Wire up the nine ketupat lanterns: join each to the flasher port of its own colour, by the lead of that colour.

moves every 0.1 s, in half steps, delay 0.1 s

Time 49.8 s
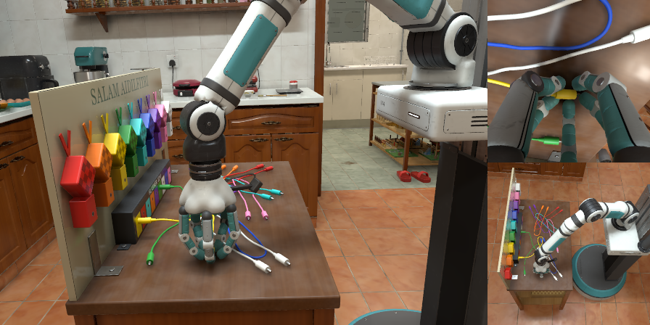C517 R481593411500600496445497416025t500480647i519494647m514519647r489515647l480494647e544455444

R503496497i495502500r503495499
R504490499i496502500r503496500
R502482501i495502500r503496500
R502480506i498501499m499498499r501499499l502500499
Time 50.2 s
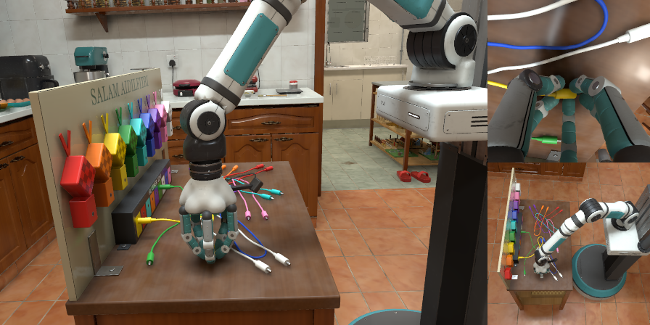C517 R481592410500600496445496416022t500478646i514495647m513518647r493510647l479493647e545455443

R501482510t500504498i494502496m496494497r503495496l506502497
R502484512t500507497i490503493m493491495r506491493l511503495
R500482513t500507497i490503494m494492495
R500482515m496495497l508501496
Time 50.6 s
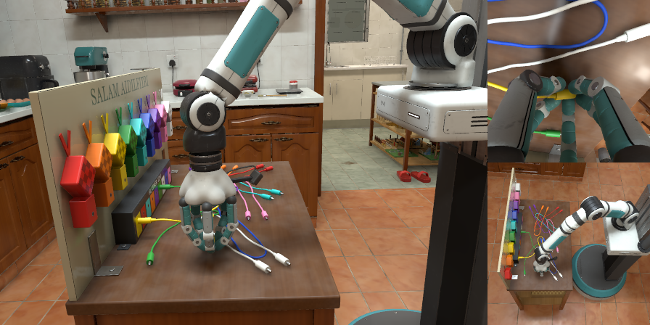C517 R481588412500600495445496416016t500480645i512495646m510513644r493509646l482495645e546452445

R503482516i491505494m498497498r507492493l507500497
R502480514
R500484508r507492494l506499497
Rm499498499
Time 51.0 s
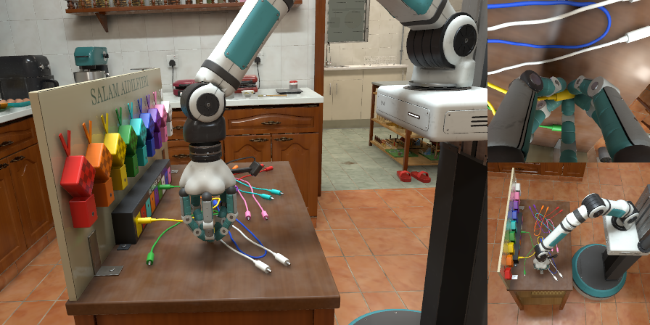C517 R481585415500600495445496416014t500481645i512495646m509512644r493508645l483496645e547450447

hold
hold
R502496506t500513493i480508486m492489492r514483485l518502490
R501494510t500524484i467512471m483477479r522472469l531506477
R502494512t500530478i460515459m479471469r526467457l539508467
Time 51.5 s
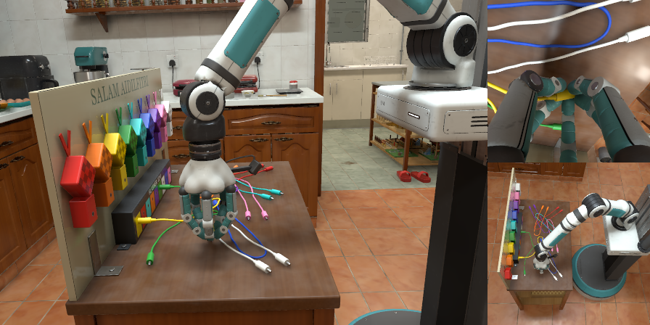C517 R481584415500600495445496416013t500482645i512495645m509512643r493508646l483496644e547449447

R501494510t500527479l536506469
R501492510t500526480l534505470
R501492510m481476471r524469461l534504471
R502492512i462516459m481476470
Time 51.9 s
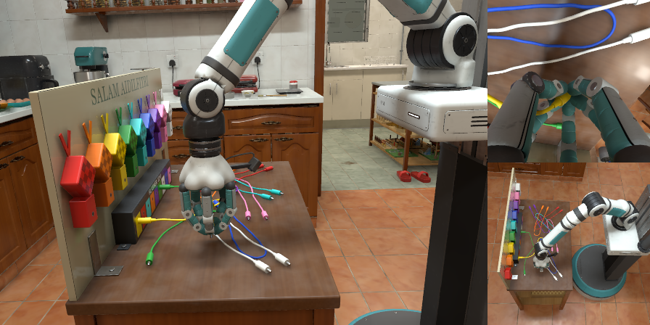C517 R481583417500600495445496416006t500485643i510495644m506507641r495507644l487498642e547448448

R502494512
hold
Ri462517460l534503472
hold
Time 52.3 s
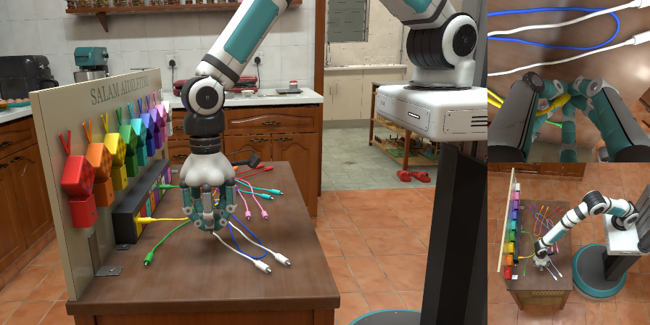C517 R481583419500600495445496416006t500485643i510495644m506507641r495507644l487498642e547447449

Rm481475469r525469461
hold
R502490501m481475468l534502472
R502476501499502502500
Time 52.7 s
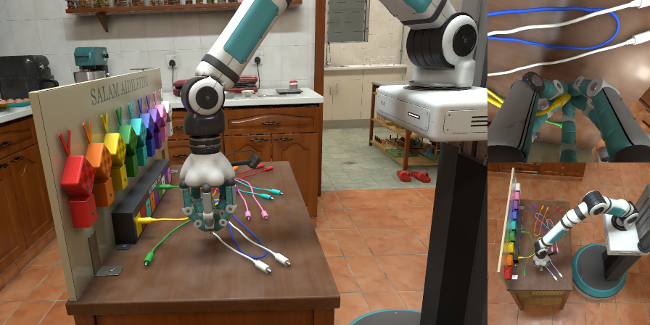C517 R481583419500600495445496416006t500485643i510495644m506507641r495507644l487498642e547447449

R503452503494508508500i462517459l534501473
R501428504490514516500
R502402506487522521500m480475467
R502382506483528526500
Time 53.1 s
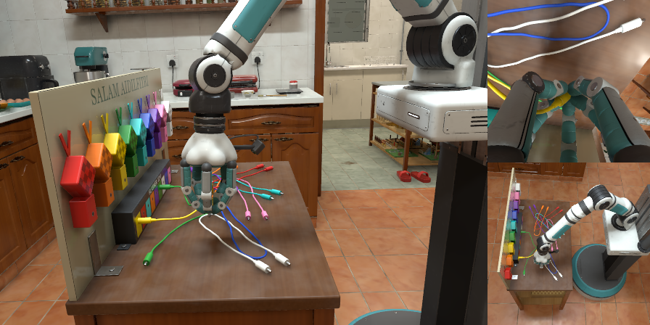C517 R481571419491599491440487421006t500485643i510495644m506507641r495507644l487497643e553440452

R500370508476534532500
R497368511473538535500t500525481i463518459m480475466l534500474
R492374515467544537500
R482382518462552539500
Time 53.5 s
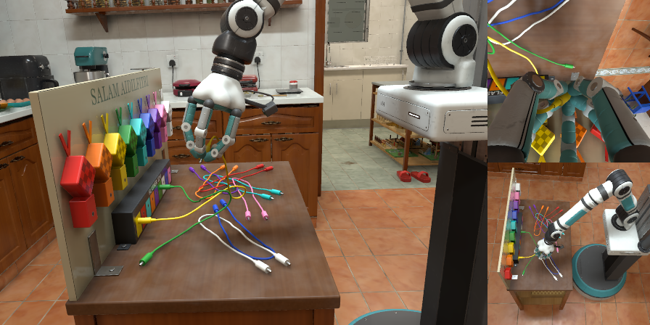C517 R479543420464591479428458444006t500485643i510495644m506507641r494507644l487497643e573422460

R474404525458558540500m479474465
R468434531455560537500
R462474534452562534500i463518459m479474464r526470461l533499474
R455510539451564530500
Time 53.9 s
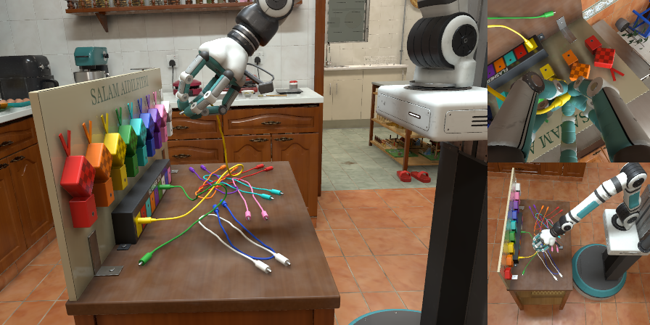C517 R472524425431568477431428496006t500485643i510495644m506507641r494507644l487497643e588415467

R457552536455560524500
R465594529465552517500
R470620519476540511500i463519459m479474463l533498475
R474628512485530507500
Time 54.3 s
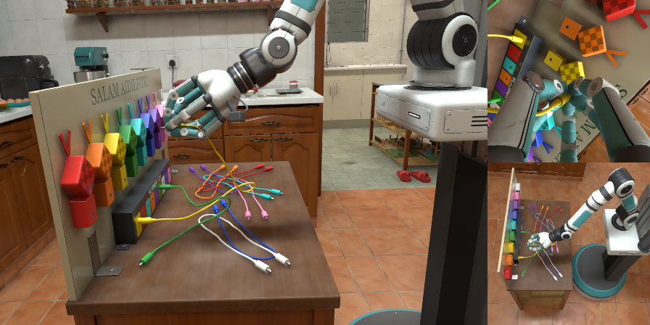C517 R463538432414551492451425544006t500485643i510496644m505507641r495507644l487497643e575421461

R464614507490522507500
R445588504491518511500m479474461
R438556502491514511500
R444526502494508508500
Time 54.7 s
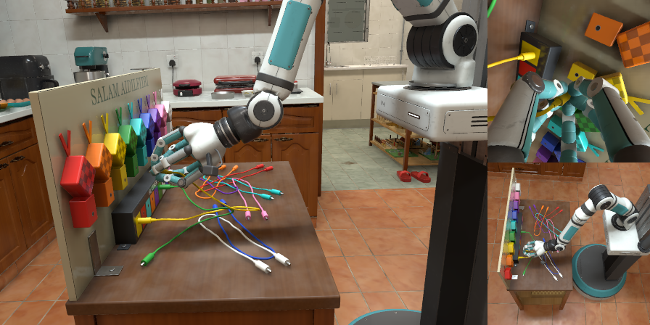C517 R452560434411545502465426557006t500485643i510496644m505507641r495507644l487497643e554439451

R459506502496504507500i463519458l533497476
R475500501
R488498502m478473460
R496498501
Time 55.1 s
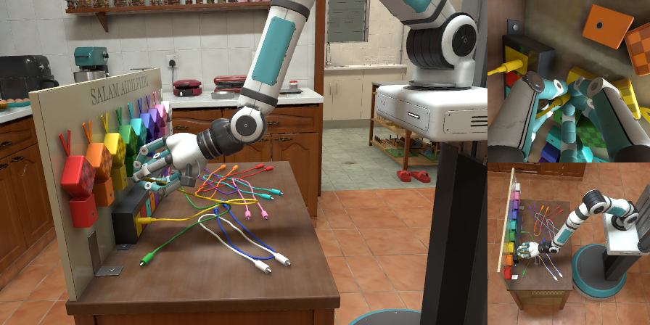C517 R444562434409541504470426560006t500485643i510496644m505507641r495507644l487497643e548447450

hold
Rt500525482m478473459l532497477
hold
R501498502501498502500
R496500501501494502500
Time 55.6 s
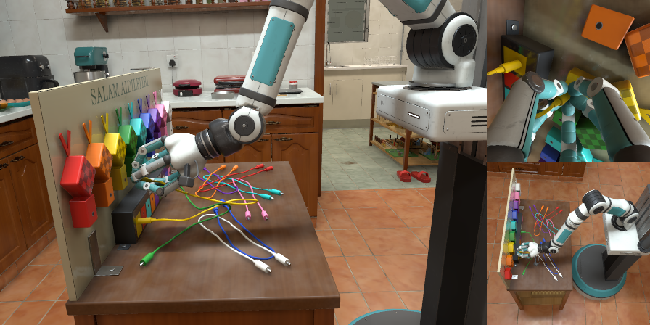C517 R444562434409541504469426560006t500485644i510496644m505507641r494507644l487497643e547447450

R492502502498492501500i463520458m478473457l532496477
R493500504498494501500
R495498504500496500500
R494496502l532495478
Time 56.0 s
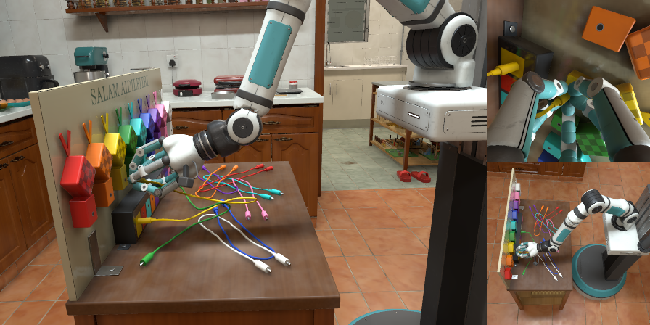C517 R442562434408540500467426559006t500485644i510496644m505507641r494507644l487497643e546448451

R492496500
R490496501m478473456r527471462
R490496501
R490496501
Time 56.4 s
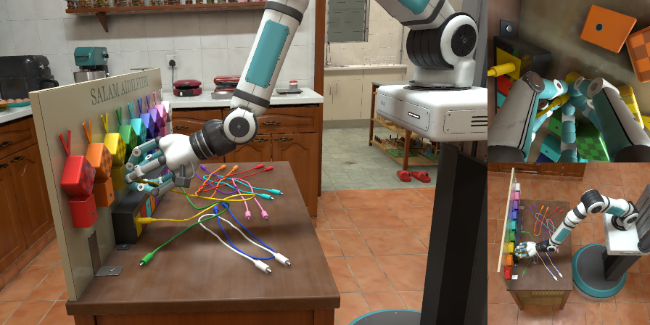C517 R440562434409541499467426558006t500485644i510496644m505507641r494507644l487496643e546449452

R488496502i464520460l531495479
hold
hold
R486496502
R484496501
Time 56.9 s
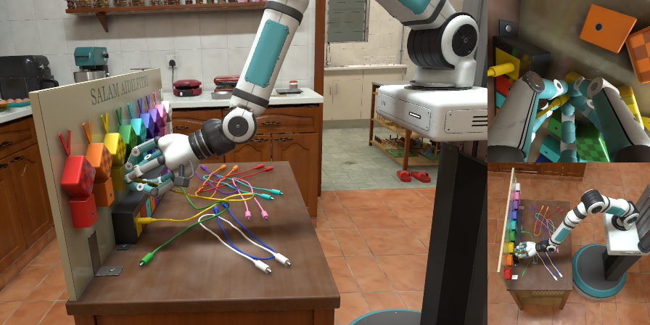C517 R440562434409541499466426558005t500485644i510496644m505506640r494506644l487496643e545449452

R484496501t500524482i465520462m478473456l531496479
hold
Rt500527479i463513462m483476472r525469461l535513465
hold
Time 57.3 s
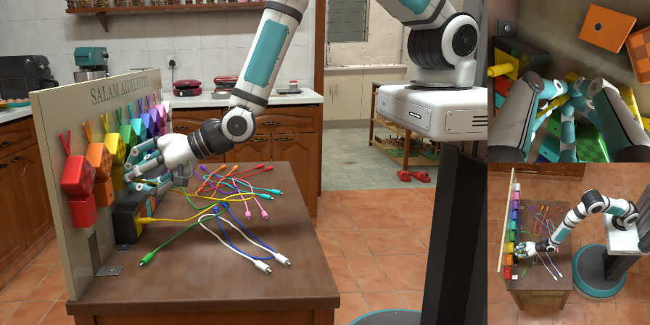C517 R439562434409541499466426558005t500484644i510496643m504506640r493506644l487495644e545449452

hold
R486498502t500526480l535509467
Rt500524482i466513467m484478475r523471466l533508471
R492498502t500511493i482507488m492489490r512485487l517504489
R500498500t500500499i499500500m500500501r500499500l500501500
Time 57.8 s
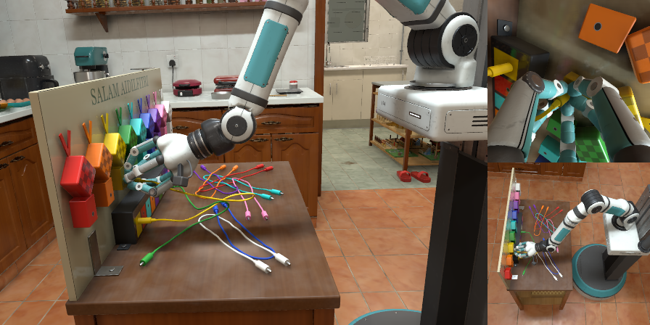C517 R439562434409541499466426558005t500485643i510495644m505506640r493506644l487496643e545449452

R502498501t500499500i500499500m500501500r499500500l500501500
Rm500501500l500500499
R504500501500500508500t500500499i500500499m501501499r500500499
R511502501500502519500l501500499
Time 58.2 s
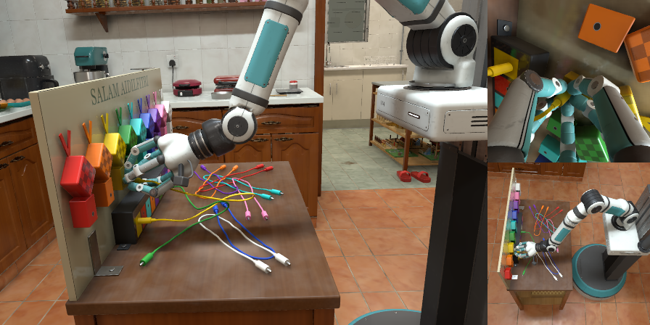C517 R439562434409540499467426558009t500482644i511494645m505507641r492508645l484496644e545449452

R517504501499502523500i500501499
R520504502499500525500
R520504502499500525500t500501500i499501499r501498499
R517504501499502525500
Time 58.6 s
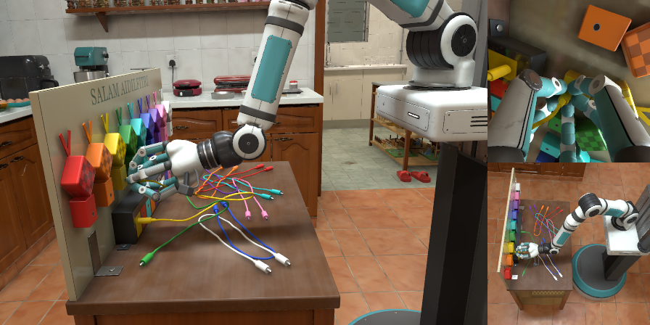C517 R442562434403526500479422559011t500483643i512494644m506509640r491509645l484496644e543454449

R513502500500502519500t500502500r501497498
R509500501r502497498
Ri498500499
Rt500501500m499499499r502497498
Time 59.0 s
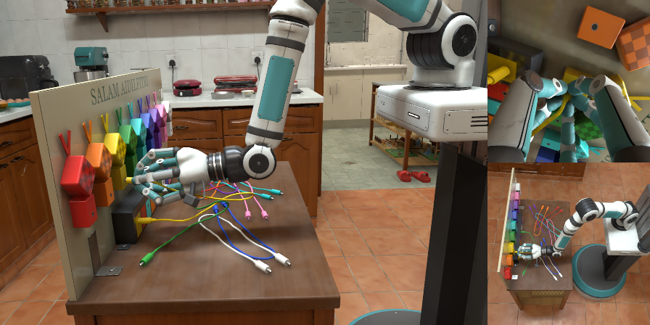C517 R444563434401513500489420559010t500484643i512495644m506509640r491509644l484496644e540459447

Rt500494503i504500502m506508506r500502501l495498503
R501496502i505500502m504506506r499504502l499499503
Rt500494503m503504506
Ri503500501m499499502l503500501
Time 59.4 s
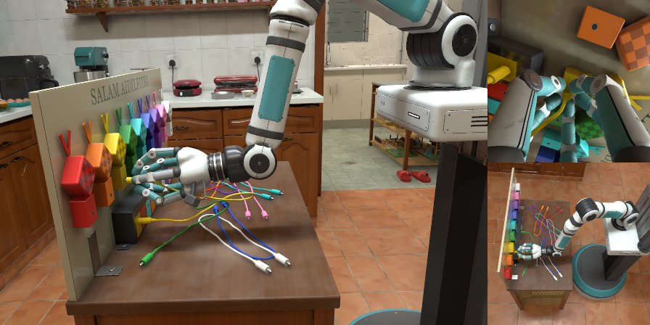C517 R444563434401513500489420559019t500479646i515495645m510514645r491511646l482495646e540459447

R501496502i502500501m498497501l505501500
R499496502m497495500l505501500
Rm497495500l505502500
Rm496495499l500500499
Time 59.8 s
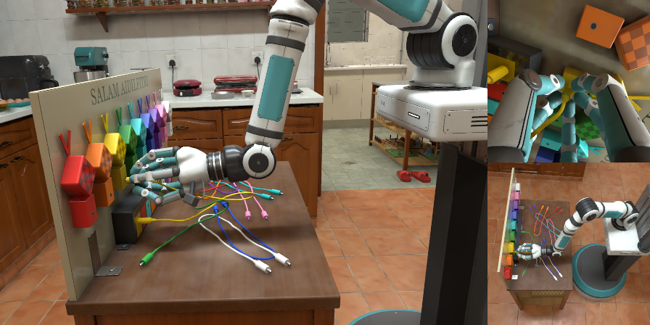C517 R444563434401513500489420559019t500477647i517495646m508511647r491513646l486495647e541459447

R501498502m496495499
Rt500503498i497501498m497496497r502497498l506502497
R501498502t500517491i478507486m486481483r513482486l525508484
Rt500528481i464511470m478470465r522470469l539513467
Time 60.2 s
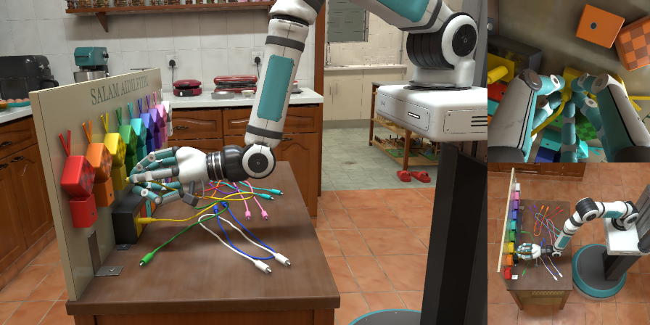C517 R443562434401513500489420559014t500479646i516495645m506508647r491511645l486495647e540459447

Rt500529478i463512463m474466455r523469462l542515456
Rt500526480i464512465r521472466
Rm475467457l541514457
R498498501i465511466
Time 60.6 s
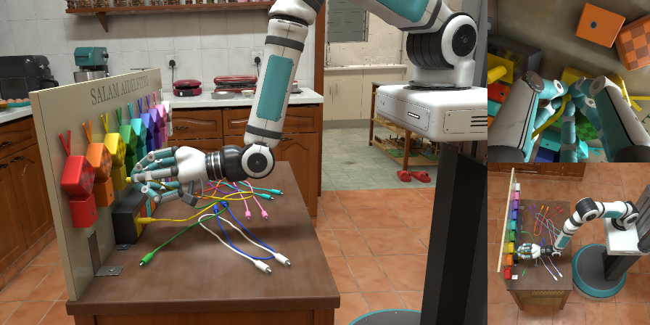C517 R443562434401513501490420559005t500485643i511497643m505506645r495506642l489496645e540459447

R492498500
R487498500
R484498501
R479498500
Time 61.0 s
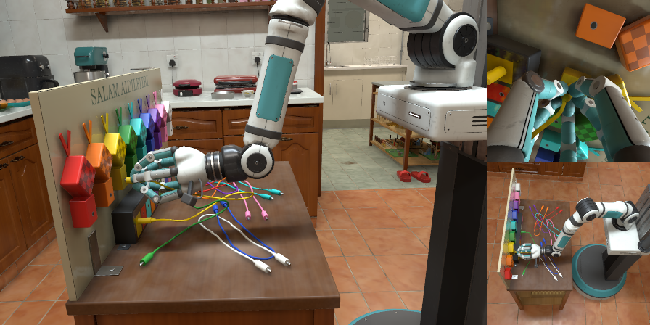C517 R443562434401513501490420559005t500485643i511497643m505506645r495506642l489496645e540460447

R475498501
R477498501
R473498500
hold
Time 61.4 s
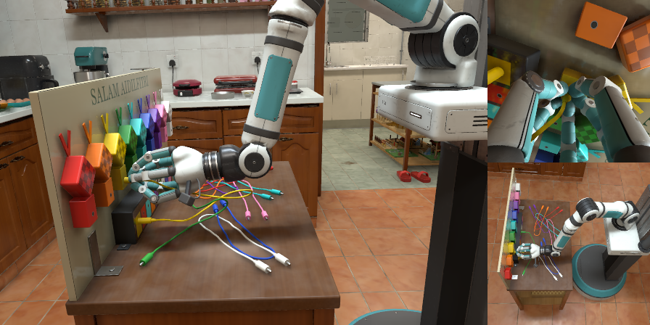C517 R442562434401514500489420559005t500485642i511497642m505507645r495506642l489496645e540460448

R473498500
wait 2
R487498500t500519487i473508478m481474473r516479478l532511473
R500498500t500506497i491503495m493491494r505493495l511504494
R506496500t500499500i499500500m500499500r500499500l501500500
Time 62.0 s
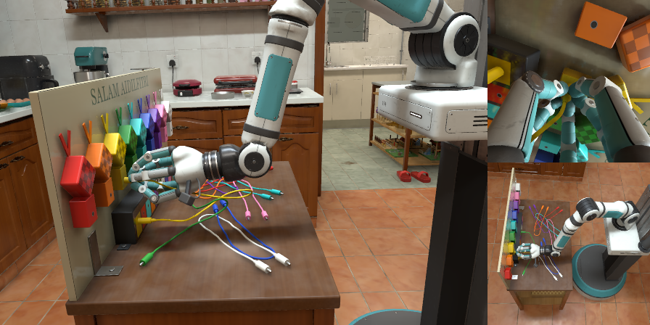C517 R442562434401514500489420559005t500485642i511497642m506506645r495506642l489496645e540460448

R507496502i500500499m500500499r500500499l500500499
R507496502t500499499i500500499r500500499l500500499
Ri500500499m500500499l500500499
Rt500498499i502500499m501501499r499501499l498499499
